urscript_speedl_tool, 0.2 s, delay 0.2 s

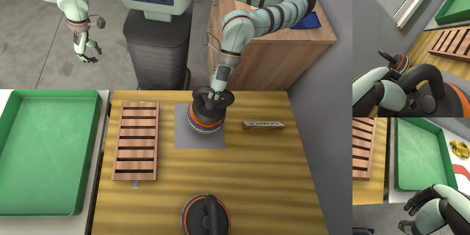R -279 532 492, 29 91 29, -65 41 -64, 17, tips 13 24 104, 20 54 105, 5 54 105. L 127 518 318, 0 100 0, 24 0 97, 0, tips 13 -45 99, 19 -44 102, 4 -33 101. Base. Camera 715, 2 91 42, 100 -2 0

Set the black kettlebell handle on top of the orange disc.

speedl(in_tool([-0.003, -0.002, 0.000, 0.00, 0.00, 0.00]), a=5) # right
rq_move(201) # right
set_thumb([0.000, 0.000, 0.000]) # right
set_index([0.000, 0.000, 0.000]) # right
set_middle([0.000, 0.000, 0.000]) # right
speedl(in_tool([0.003, 0.003, 0.021, 0.01, 0.04, 0.00]), a=5) # left
rq_move(255) # left
set_thumb([0.000, 0.000, 0.000]) # left
set_index([0.000, 0.000, 0.000]) # left
set_middle([0.000, 0.000, 0.000]) # left
set_base([0.000, 0.000, 0.00])
